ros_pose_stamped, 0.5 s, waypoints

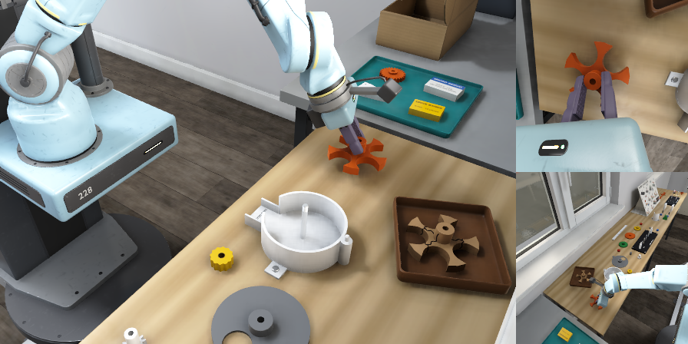R 616 197 53, 46 18 -87, 36 -93 0, 22. Camera 857 -409 518, -45 62 -64, 81 59 0
pose: {position: {x: 0.6162, y: 0.1974, z: 0.0528}, orientation: {x: -0.950, y: -0.176, z: -0.253, w: 0.049}}
gripper: {position: 0.0223}

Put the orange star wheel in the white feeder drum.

pose: {position: {x: 0.6216, y: 0.1040, z: 0.1013}, orientation: {x: -0.961, y: -0.098, z: -0.258, w: 0.029}}
gripper: {position: 0.0133}
